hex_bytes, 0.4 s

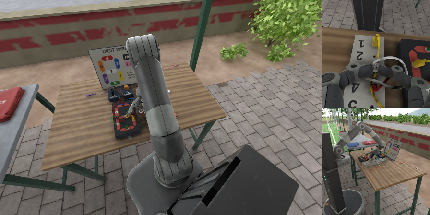R -87 689 492, 18 70 -69, -95 -6 -30, 7, tips 0 -18 157, 30 126 155, 0 13 159, -30 126 155. Base. Head -41 53. Camera 1559, 0 80 60, 100 0 0

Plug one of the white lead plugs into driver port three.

7EF68A7D3800800800FFF800800800800800800800800800800800800800800800800800
